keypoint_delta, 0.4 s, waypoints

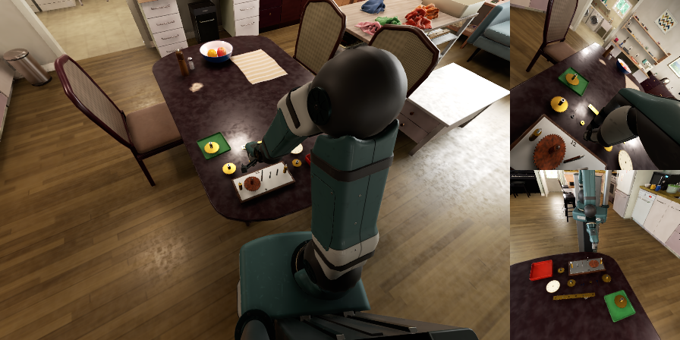R -10 658 460, -1 100 2, -37 -2 93, 0, tips 15 39 125, 17 52 126, 6 43 74. Base. Camera 863, 0 84 54, 100 0 0

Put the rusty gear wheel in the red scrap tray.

R501518498500501497497500505t500491499i499511501m500500500
